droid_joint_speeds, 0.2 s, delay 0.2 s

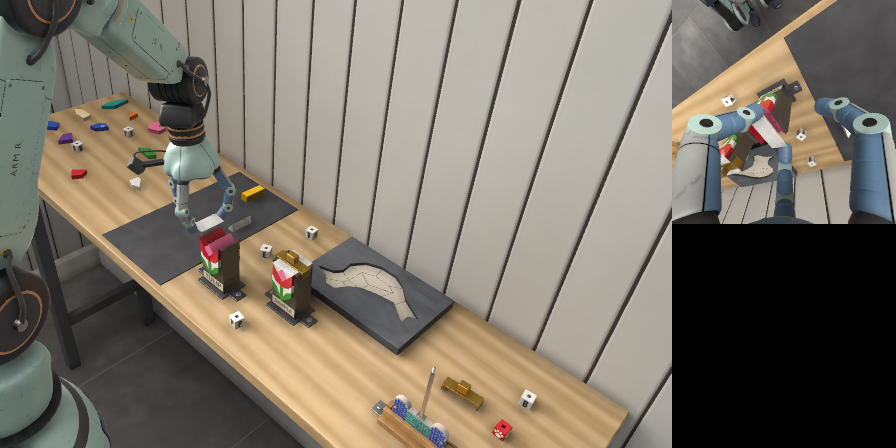R joints -19 10 118 -13 48 -2, 369 96 139, -1 -13 -99, 87 49 -7, 61, tips 0 -33 147, 39 23 147, -31 20 147. Torso joints 275. Base. Camera -158 -640 820, 62 50 -61, 67 -74 8

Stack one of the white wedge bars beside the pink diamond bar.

[-0.06, 0.16, -0.03, -0.31, 0.07, 0.33, 0.67, 0.000, 0.000, 0.000, 0.000, 0.000, 0.000, 0.000, 0.000, 0.000, 0.000, 0.000, 0.000, 0.00]
